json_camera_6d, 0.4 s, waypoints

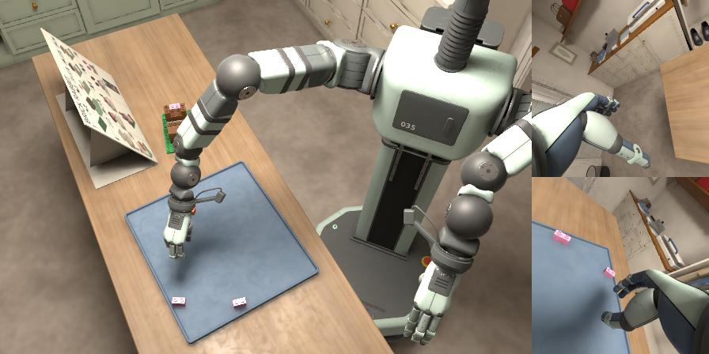R -204 174 1327, 0 58 81, -31 78 -55, 36, tips 13 15 104, 20 63 106, 5 63 106, -8 34 55. L 265 231 927, 0 57 82, 41 -75 52, 81, tips 13 10 103, 18 -89 104, 3 -89 105, -11 -90 102. Base. Camera 1280, 0 -58 -82
{"right": {"position": [-0.204, 0.174, 1.327], "rotation": [0.951, 0.250, -0.183, -0.310, 0.775, -0.550], "gripper": 0.036, "thumb": [0.013, 0.015, 0.104], "index": [0.020, 0.063, 0.106], "middle": [0.005, 0.063, 0.106], "ring": [-0.008, 0.034, 0.055]}, "left": {"position": [0.265, 0.231, 0.927], "rotation": [-0.912, -0.336, 0.233, 0.409, -0.747, 0.524], "gripper": 0.081, "thumb": [0.013, 0.010, 0.103], "index": [0.018, -0.089, 0.104], "middle": [0.003, -0.089, 0.105], "ring": [-0.011, -0.090, 0.102]}, "base": [0.000, 0.000, 0.000]}

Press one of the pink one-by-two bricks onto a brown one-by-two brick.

{"right": {"position": [-0.215, 0.286, 1.292], "rotation": [0.999, 0.043, -0.027, -0.051, 0.820, -0.570], "gripper": 0.036, "thumb": [0.013, 0.015, 0.104], "index": [0.020, 0.063, 0.106], "middle": [0.005, 0.063, 0.106], "ring": [-0.008, 0.034, 0.055]}, "left": {"position": [0.265, 0.231, 0.927], "rotation": [-0.912, -0.337, 0.233, 0.409, -0.747, 0.524], "gripper": 0.081, "thumb": [0.013, 0.010, 0.103], "index": [0.018, -0.089, 0.104], "middle": [0.003, -0.089, 0.105], "ring": [-0.011, -0.090, 0.102]}, "base": [0.000, 0.000, -0.001]}
